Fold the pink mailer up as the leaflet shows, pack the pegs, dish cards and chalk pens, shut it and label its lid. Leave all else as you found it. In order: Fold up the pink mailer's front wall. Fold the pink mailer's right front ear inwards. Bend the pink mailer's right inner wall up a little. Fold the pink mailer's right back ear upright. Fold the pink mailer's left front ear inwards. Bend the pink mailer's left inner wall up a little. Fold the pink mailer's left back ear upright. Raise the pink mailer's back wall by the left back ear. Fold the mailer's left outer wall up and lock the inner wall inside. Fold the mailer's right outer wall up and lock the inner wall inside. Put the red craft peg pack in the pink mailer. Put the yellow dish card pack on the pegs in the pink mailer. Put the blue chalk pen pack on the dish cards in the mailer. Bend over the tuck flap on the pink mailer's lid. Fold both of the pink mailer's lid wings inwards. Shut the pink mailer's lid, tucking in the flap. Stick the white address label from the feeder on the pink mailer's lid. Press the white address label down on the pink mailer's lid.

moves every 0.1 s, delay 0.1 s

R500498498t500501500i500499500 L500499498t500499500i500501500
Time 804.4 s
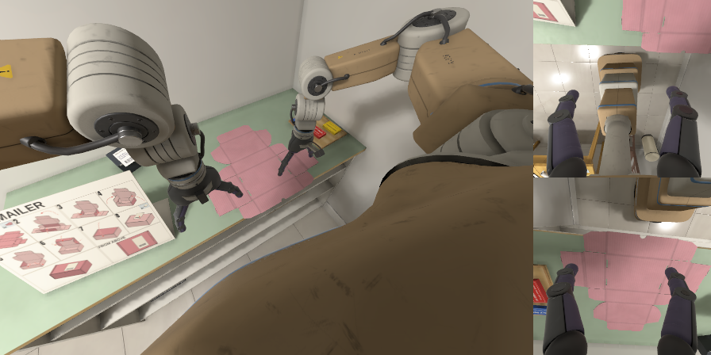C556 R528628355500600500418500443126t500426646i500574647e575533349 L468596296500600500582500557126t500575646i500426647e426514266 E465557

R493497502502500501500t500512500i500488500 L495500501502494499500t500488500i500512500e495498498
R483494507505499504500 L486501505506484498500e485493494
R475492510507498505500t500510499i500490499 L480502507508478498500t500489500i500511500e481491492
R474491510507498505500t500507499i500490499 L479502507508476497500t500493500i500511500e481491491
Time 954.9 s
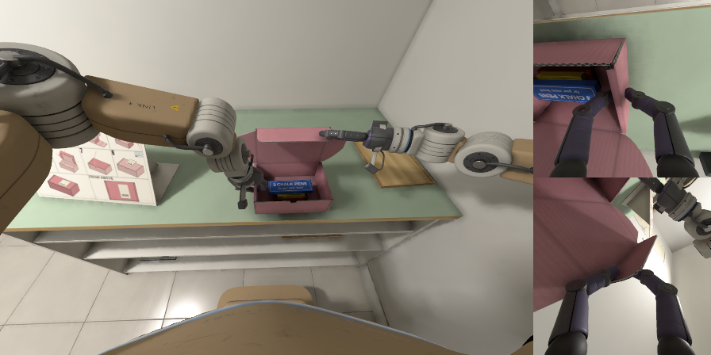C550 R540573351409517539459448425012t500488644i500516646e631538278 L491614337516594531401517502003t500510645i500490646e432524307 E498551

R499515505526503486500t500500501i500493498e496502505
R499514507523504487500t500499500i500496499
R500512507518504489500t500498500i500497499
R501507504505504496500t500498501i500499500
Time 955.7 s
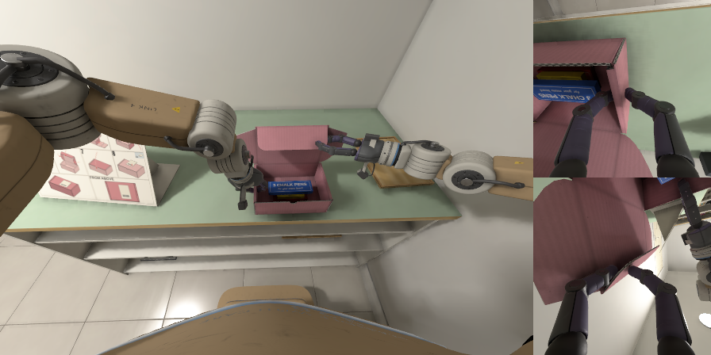C550 R541580354415518550447473420015t500485646i500517647e630540278 L491614337516594531401516503004t500510645i500490646e432525307 E498551

R505492494468503517500i500499500
R509492494470502516500
R515491494474500514500i500496500
R525491493478498511500i500496499e506495490
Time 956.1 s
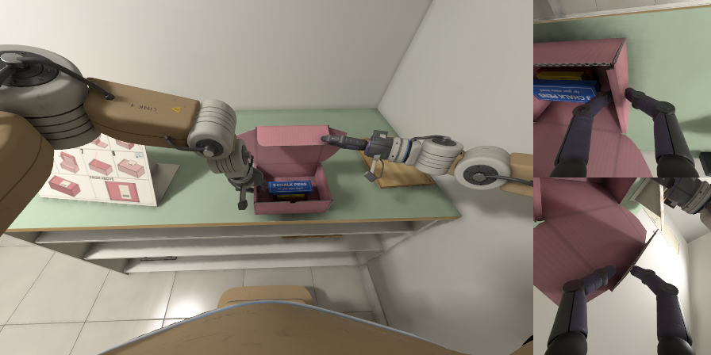C550 R545576351412518544460424450021t500482646i500520647e633540273 L491614337516594531401517503004t500510645i500490646e432525307 E498551

R530491493482497509500i500495499
R520494495489498505500
R506497498i500500499
R499498499i500501500
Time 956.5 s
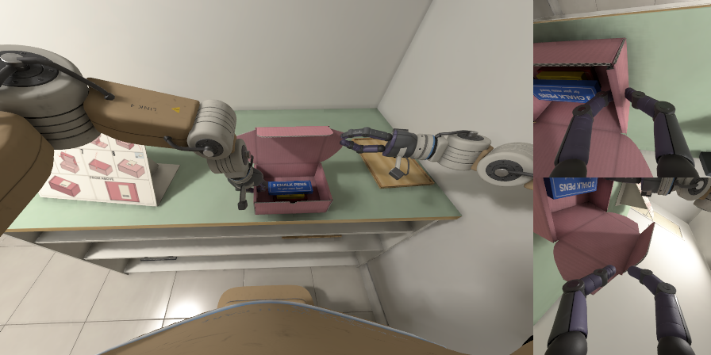C550 R555574349409517538470410468016t500482646i500515647e635539270 L491614337516594531401516503004t500510645i500490646e432525307 E498551

hold
hold
Ri500501500
R505500501 Lt500492497i500512495
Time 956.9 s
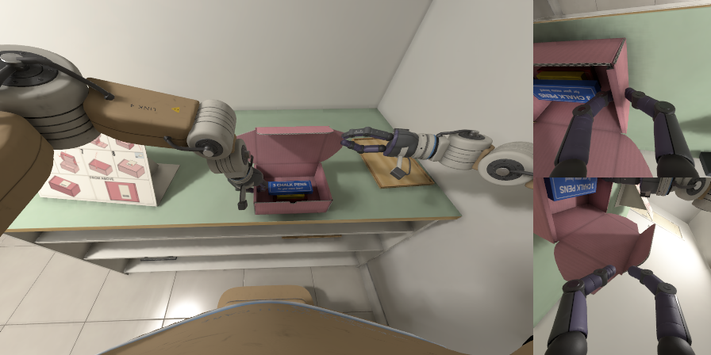C550 R555574349409517538470411467017t500482646i500516646e635539270 L491614337516594531401516503004t500510645i500490646e432525307 E498551

R516504503 L499500499t500499500i500501500
R524507505 Lt500502500i500498500
R525507505501499499500 L499499499t500504500i500496500
R520506505504499498500t500501500i500497499 L499496499t500507500i500494500
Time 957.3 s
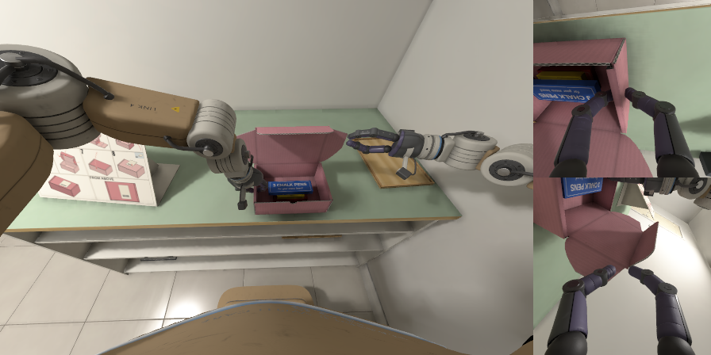C550 R561576351409517538470411467018t500482646i500517646e636539269 L491614337516594531401516503007t500511646i500488647e432525307 E498551

R515505505506498497500t500506498i500490497 L498492498t500507500i500494500
R509505504508497495500t500502500i500496499 L496486498t500504500i500496500
R504504504512496493500t500506498i500491497 L494479499
R501503504514496492500t500497502i500505502 L491473499500501499500
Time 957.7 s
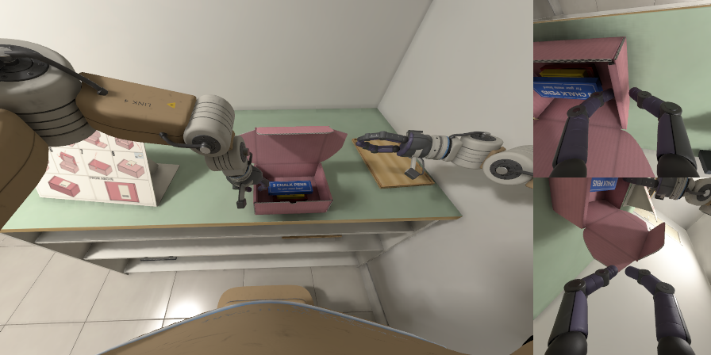C550 R569580353409519536466417457009t500486645i500511645e634540271 L490610336516594531401517503020t500519646i500482647e430521306 E498551

R499503504514496492500t500497501 L487469500500504497500
R498502504515495492500 L481470502501508493500
R498502504515495491500 L476474504502514488500e442495488
R498502505515495491500 L471478507503520483500
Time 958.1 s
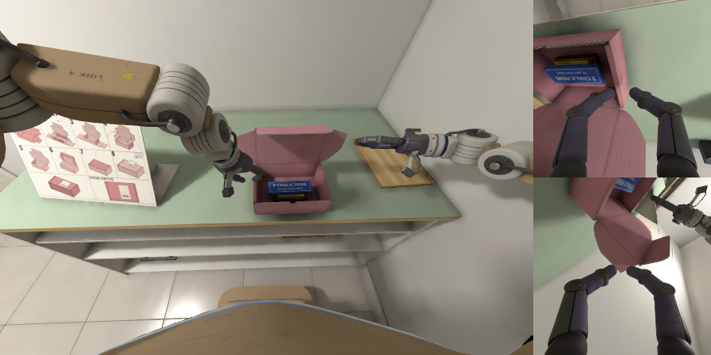C550 R569581355408521534461430440015t500484646i500515646e633540274 L485599337523592531403522509021t500519646i500482647e419516304 E498551

R498502504515495492500 L467482509504523480500
R499503504515495492500 L468485511508525479500t500498500i500504499
R499503504514496491500 L474487513513524481500t500492497i500513495
R499503504515496491500 L481491516518521485500t500497499i500505498
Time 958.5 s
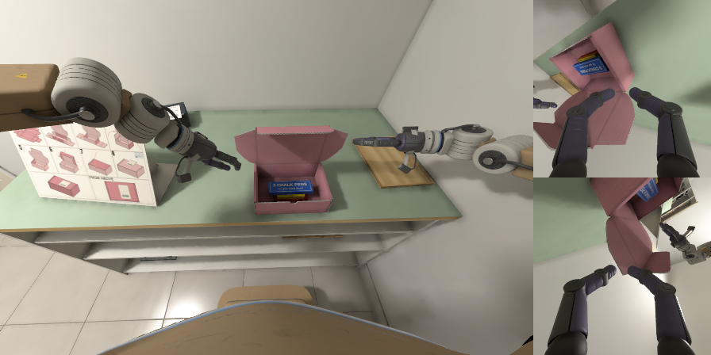C550 R569583358409525532459452423016t500483646i500516647e631539277 L474591341556579524420544541020t500518646i500482646e390522294 E498551

R499503503515495492500 L488495518523517489500t500492497i500512496
R500503504515495492500 L493497520528515491500t500503502i500494503
R499502504515495491500 L498498521532512492500
R498502504515495491500 L500500521534511493500i500492503e497522497
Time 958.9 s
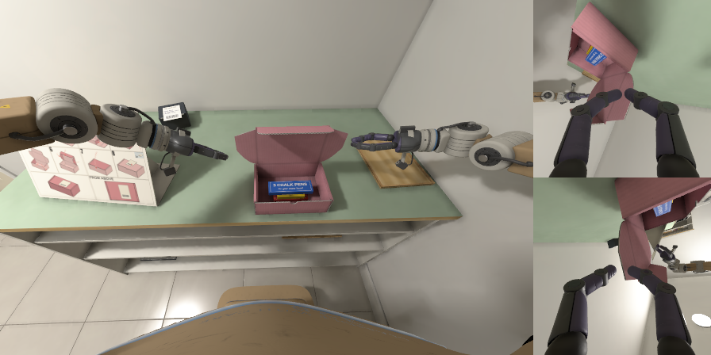C550 R569585360410530532460475412016t500483646i500516647e629538280 L469588349576559528444537574003t500512644i500492643e380531287 E498551

R499503504515495491500 L500500522534511493500
R499502502511497494500 L500500516526508495500
R499500500505499497500 L500500507514503497500
L500499500
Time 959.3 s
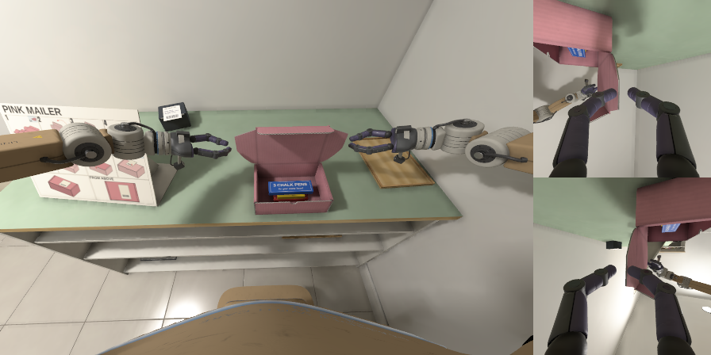C551 R569587362412534532465499406016t500483646i500516647e628536282 L469587359586536537460503591015t500516646i500484646e380540287 E498551

L500499498
R500498499500500500500
hold
hold
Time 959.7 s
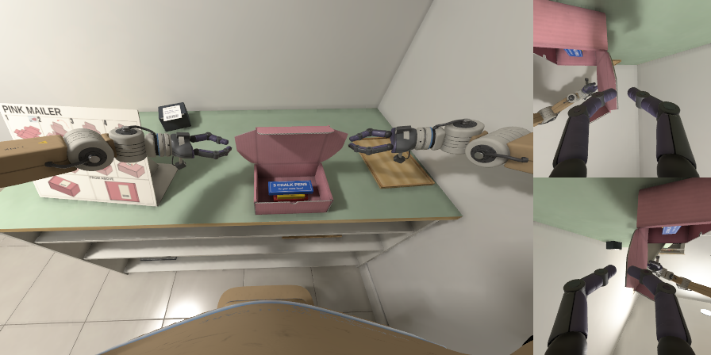C550 R569587362412534533465500406016t500483646i500516647e628536282 L469587359586534538460500592015t500516646i500484646e380542287 E498551

hold
R499498498
R499498497 L500498499
hold
hold
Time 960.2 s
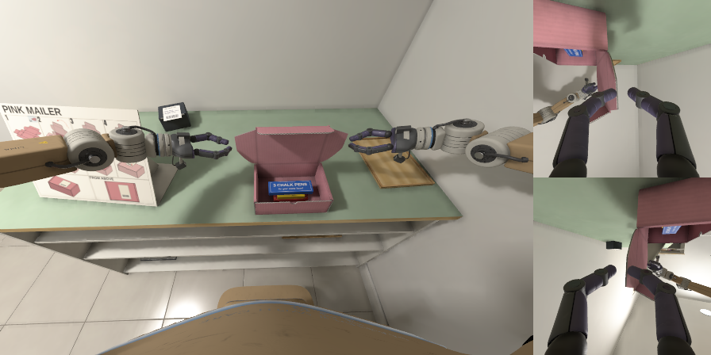C550 R569587362412534533465500406016t500483646i500516647e628536282 L470587359586534538460500592015t500516646i500484646e380542287 E498551

L500499499
hold
R498498499500499500500 L502499499500501500500
R490498499500496500500 L511498499500504500500
R480498500500493500500 L521498500500507500500
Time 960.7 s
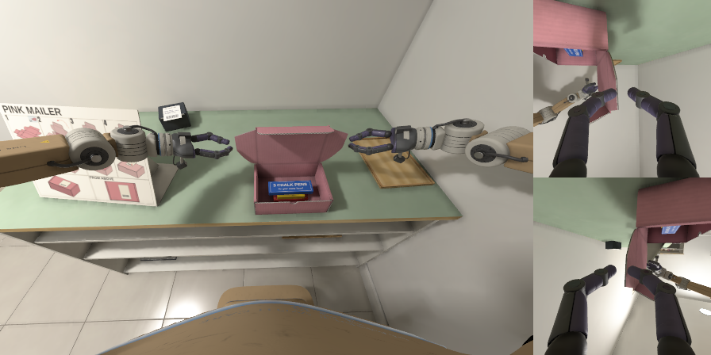C550 R567587362411534530468500405016t500483646i500516647e627536284 L472587359587534535462500593015t500516646i500484646e381542288 E498551

R475499501500491500500 L525499501500508500500
R475499500500491500500t500504500i500495500 L524499501500508500500t500495500i500504500
R484498498 L514498500500505500500
R493497497500498500500t500504500i500495500 L505498498t500495500i500505500
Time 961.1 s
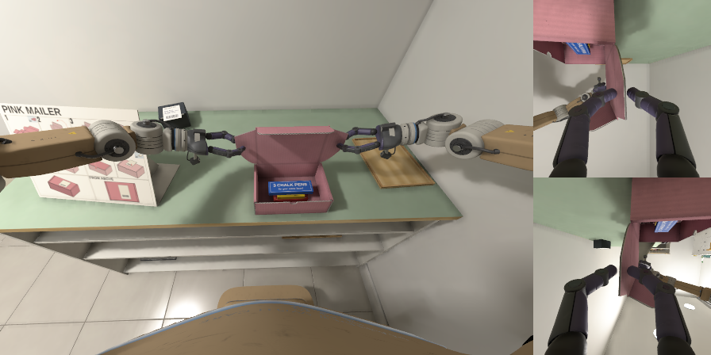C551 R558587362408534520479500402010t500486646i500513647e622538289 L481587359590534526473500596010t500513646i500487646e389542294 E498551

Rt500504500i500495500 Lt500495500i500505500
Rt500504500i500495500 L499498499500500500500t500495500i500505500
R500499499t500504500i500495500 Lt500495500i500505500
Rt500504501i500499500 L500499499t500499500i500501500
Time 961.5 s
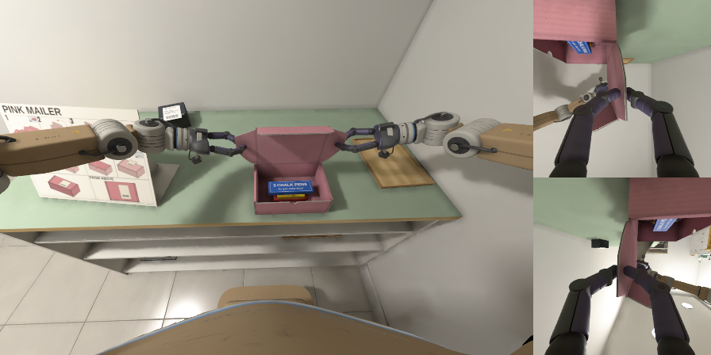C551 R558587362408534519479500402002t500490646i500509647e621538289 L482587360590534526473500596001t500508647i500491647e389542294 E498551

Rt500504498i500492496 Lt500492496i500513494
Rt500512493i500479489 Lt500483491i500525486
Rt500519488i500469480 Lt500477486i500532479
Rt500521487i500468479 Li500531480
Rt500521488 Lt500478487i500531480e501507500
